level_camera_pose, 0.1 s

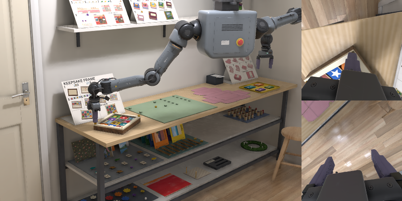R 854 605 2969, 0 100 0, 96 0 28, 94. L -340 842 2401, 0 100 1, -38 0 93, 0. Base. Camera 908, 0 28 96, 100 -1 0
R714651992500600500596500528094 L415710850500600501462500593000 B500500500

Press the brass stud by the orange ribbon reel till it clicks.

L415711850500600500462500593000
